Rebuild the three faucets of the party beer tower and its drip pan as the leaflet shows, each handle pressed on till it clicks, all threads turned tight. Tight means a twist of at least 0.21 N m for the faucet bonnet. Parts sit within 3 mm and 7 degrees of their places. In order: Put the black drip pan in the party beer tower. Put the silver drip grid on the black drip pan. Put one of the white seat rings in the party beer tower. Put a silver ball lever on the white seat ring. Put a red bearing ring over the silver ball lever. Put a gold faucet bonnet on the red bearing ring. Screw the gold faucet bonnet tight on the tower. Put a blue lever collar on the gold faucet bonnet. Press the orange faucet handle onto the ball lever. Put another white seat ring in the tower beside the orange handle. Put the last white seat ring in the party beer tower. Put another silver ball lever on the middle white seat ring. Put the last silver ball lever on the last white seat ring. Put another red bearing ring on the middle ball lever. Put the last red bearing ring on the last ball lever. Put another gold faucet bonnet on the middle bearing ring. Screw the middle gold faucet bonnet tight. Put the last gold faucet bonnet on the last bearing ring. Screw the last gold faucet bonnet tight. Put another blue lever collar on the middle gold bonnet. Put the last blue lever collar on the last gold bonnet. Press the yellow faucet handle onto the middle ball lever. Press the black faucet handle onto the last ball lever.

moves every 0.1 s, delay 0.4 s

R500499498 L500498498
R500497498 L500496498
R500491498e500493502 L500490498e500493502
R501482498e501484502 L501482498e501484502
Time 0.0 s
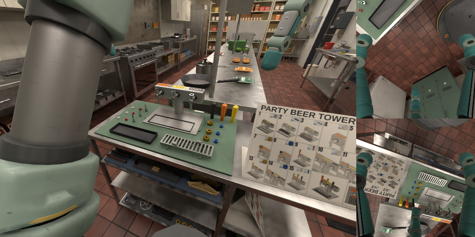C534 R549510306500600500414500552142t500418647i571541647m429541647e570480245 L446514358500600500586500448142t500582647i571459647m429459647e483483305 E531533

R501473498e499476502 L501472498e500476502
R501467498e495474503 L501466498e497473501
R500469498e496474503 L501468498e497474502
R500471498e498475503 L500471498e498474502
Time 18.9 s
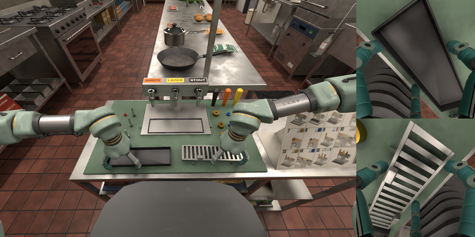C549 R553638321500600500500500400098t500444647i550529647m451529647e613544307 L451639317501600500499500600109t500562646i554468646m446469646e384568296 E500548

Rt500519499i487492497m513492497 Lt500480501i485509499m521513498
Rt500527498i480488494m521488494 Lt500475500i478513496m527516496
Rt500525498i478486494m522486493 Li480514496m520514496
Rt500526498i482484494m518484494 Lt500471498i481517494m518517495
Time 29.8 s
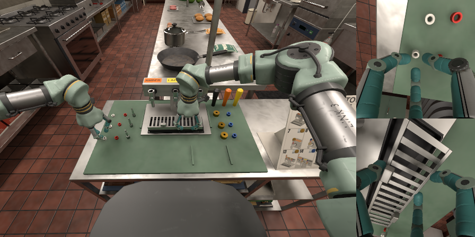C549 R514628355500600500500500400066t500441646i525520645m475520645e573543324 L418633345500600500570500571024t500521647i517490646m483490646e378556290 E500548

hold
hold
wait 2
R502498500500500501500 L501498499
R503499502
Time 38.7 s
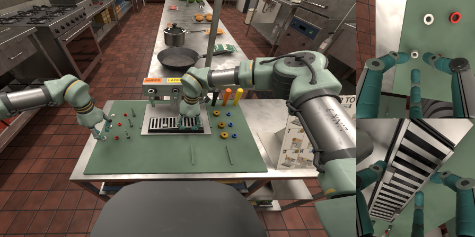C549 R515633359496600500502500400064t500442646i524522645m479521643e574548324 L419633346500600501570500571028t500522646i519489647m481489647e378556290 E500548

R501501499500500503500
R501501499500500503500
hold
R501501498499499501500
R500500499499499500500m504485497
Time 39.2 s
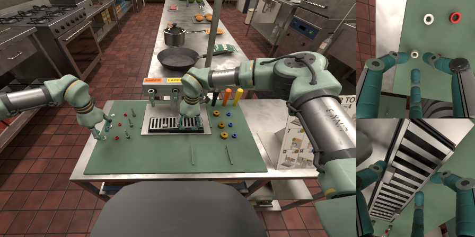C549 R515634359495600499502500400064t500442646i523522644m479521643e575549324 L419633346500600501570500571028t500522646i519489647m481489647e378556290 E500548

hold
hold
hold
R501498498
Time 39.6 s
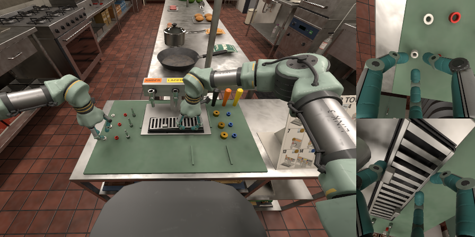C549 R515634359492600499502499400064t500442646i523522644m479521644e576549324 L419633346500600501570500571028t500522646i519489647m481489647e378556290 E500548

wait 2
R500497499
R501497500
R501498500
R501499500
R501500499500500500500
R501500499i493483495
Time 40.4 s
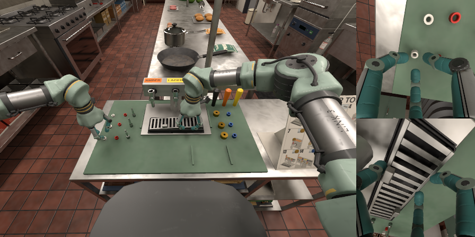C549 R515634359493600498503498400064t500442646i523522644m478520644e575549324 L419633346500600501570500571028t500522646i519489647m481489647e378556290 E500548

R501500499
hold
hold
R502499499
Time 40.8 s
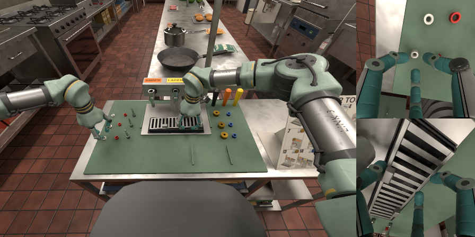C549 R515634359492600498503498400064t500442646i523522644m478520644e575550324 L419633346500600501570500571028t500522646i519489647m481489647e378556290 E500548

R503498499
hold
R503497498
R502497497
R501498497
R500499498
R500500498
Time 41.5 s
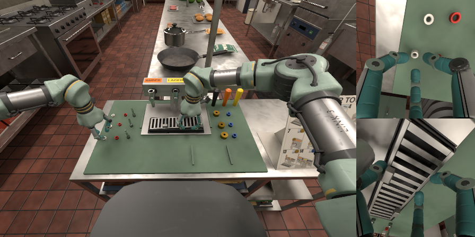C549 R516634359492600497503498400064t500442646i523522644m478520644e576550324 L419633346500600501570500571028t500522646i519489647m481489647e378556290 E500548

hold
R501500499i494483496m504485496
R500500499
R500499498
R499498497
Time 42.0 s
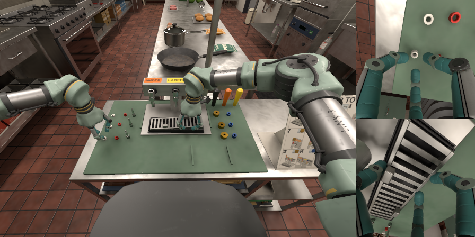C549 R516634359492600498503498400064t500442646i523522644m478520644e576549324 L419633346500600501570500571028t500522646i519489647m481489647e378556290 E500548

hold
R499498499
R499497500
hold
R500496500
